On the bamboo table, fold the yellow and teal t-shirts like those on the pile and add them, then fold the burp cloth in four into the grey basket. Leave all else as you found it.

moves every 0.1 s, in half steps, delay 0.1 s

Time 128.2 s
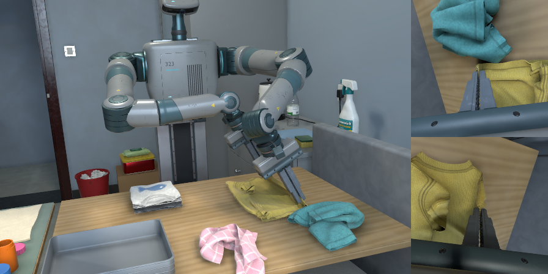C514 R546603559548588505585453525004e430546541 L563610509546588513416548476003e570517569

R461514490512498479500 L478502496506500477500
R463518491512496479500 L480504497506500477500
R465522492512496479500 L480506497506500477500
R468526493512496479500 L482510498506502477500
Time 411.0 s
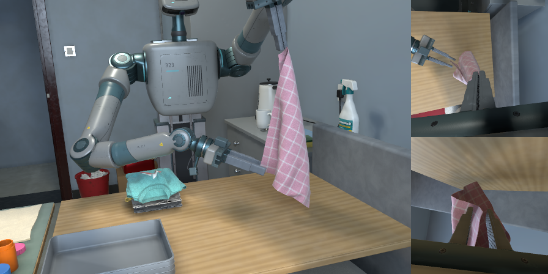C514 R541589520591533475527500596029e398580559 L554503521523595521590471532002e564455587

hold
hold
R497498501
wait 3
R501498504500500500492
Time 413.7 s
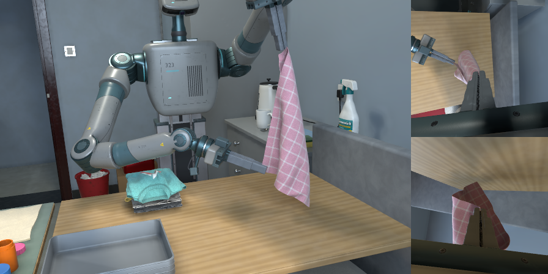C514 R541590521591533475527500596002e399581559 L554503521523595521590471532002e564455587

R457476491501494509500 L525502519494514511500
R445470489504490514500 L533506527490520516500
R433464487502488518500 L536508530490524518500
R430460488504486518500 L538510530486526521500
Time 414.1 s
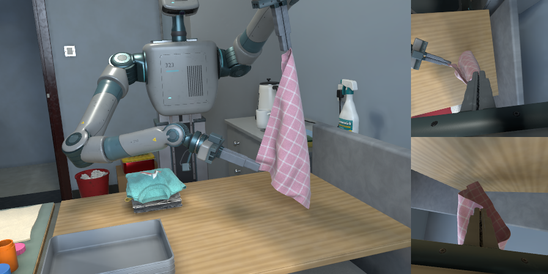C514 R535586519590538478523500597002e394575556 L557504523519597516594478525002e571454591

R430458488503486520500 L536514530488528521500e586508550
R434458489505484521500 L534516529489530519500
R437458492505484523500 L531518526491532518500
R438458495502482524500 L529522525491534518500
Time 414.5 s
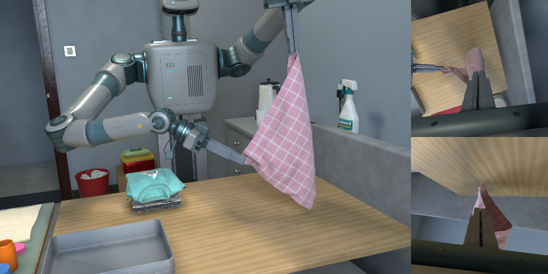C514 R524580516587548485516501599002e385560550 L563507528510599508599489511002e586454600

R441458500502482524500 L527526525493534519500
R444456501502482524500 L525530524494534517500
R447456505502482524500 L524530523494534517500
R451456506502482524500 L524532521494534517500
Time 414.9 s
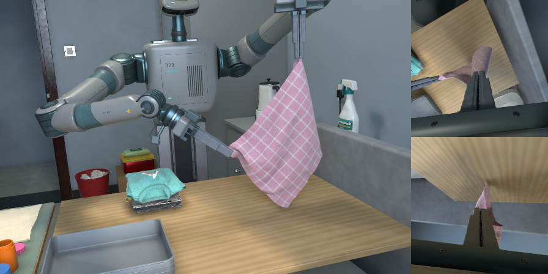C514 R514574516581559494507501600002e380547547 L568511531502600503600499493002e598458607

R456454505501482526500 L522536521494534517500
R458452504499482525500 L522538521492534516500e553540530
R461452503499484525500 L522540521490534516500
R462452506499484525500 L522542521488534515500
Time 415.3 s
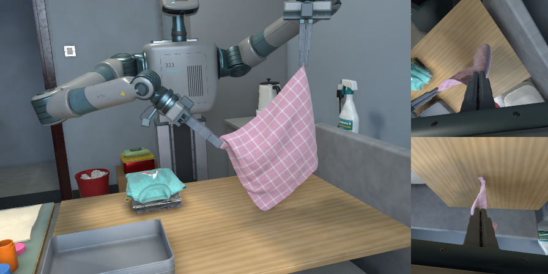C514 R508568516573568500498501600002e380537544 L571516534494600500597506476002e607465612

R464450504499484525500 L520544520488534515500
R467450503498484525500 L519546517488534515500
R471448504498484525500 L515550516488534515500
R473448503498484525500e531432485 L514552515486534514500
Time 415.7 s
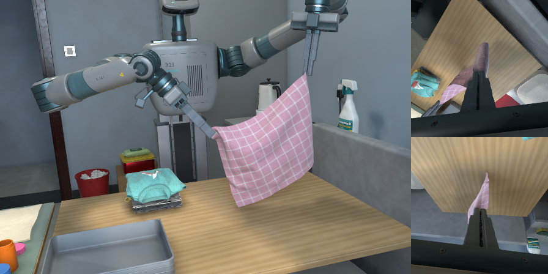C514 R502559516562578506489501599002e382527542 L575524537484599495589512456002e616472618

R476446506497484527500e537430486 L509554516485532514500
R479444505494486528500 L507554515485532514500
R482442508494486528500 L505558515483532513500
R485442507494486528500 L504558512483532513500e530550528
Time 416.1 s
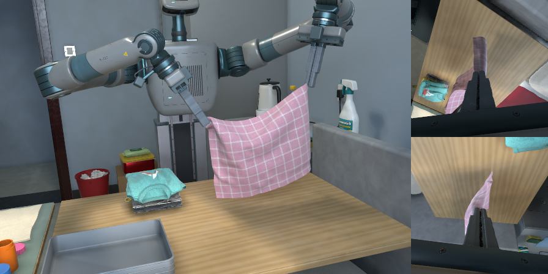C514 R498551517550586509481501598002e387516539 L577533539476597491578514440002e623481623

R487450506496488524500 L503552510485526512500
R490460505495490520500 L501542509488522509500
R492474504
L496512505
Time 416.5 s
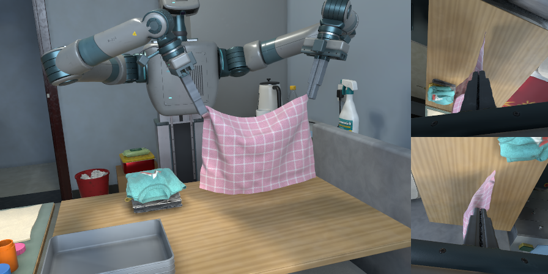C514 R497544518538592510474500597002e394507538 L578542540468594488568514428002e627488628

hold
hold
hold
hold
